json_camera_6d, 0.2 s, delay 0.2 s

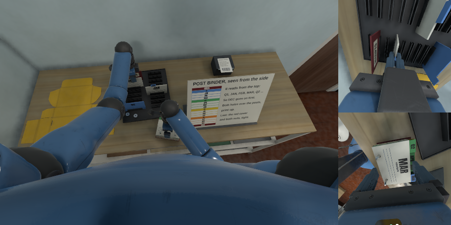R -2 78 817, -2 41 91, 14 -90 41, 94. L -210 -199 914, 0 41 91, 15 90 -40, 7. Base. Head 0 66. Camera 855, 0 -41 -91
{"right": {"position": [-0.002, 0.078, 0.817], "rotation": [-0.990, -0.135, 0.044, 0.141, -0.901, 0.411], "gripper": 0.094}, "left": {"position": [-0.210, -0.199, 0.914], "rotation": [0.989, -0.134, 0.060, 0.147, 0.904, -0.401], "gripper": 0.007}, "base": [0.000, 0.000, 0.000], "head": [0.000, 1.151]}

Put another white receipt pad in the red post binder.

{"right": {"position": [-0.009, 0.073, 0.792], "rotation": [-0.967, 0.086, -0.241, -0.167, -0.926, 0.338], "gripper": 0.094}, "left": {"position": [-0.206, -0.221, 0.855], "rotation": [0.985, -0.170, 0.032, 0.170, 0.913, -0.371], "gripper": 0.000}, "base": [0.000, 0.000, 0.000], "head": [0.000, 1.151]}
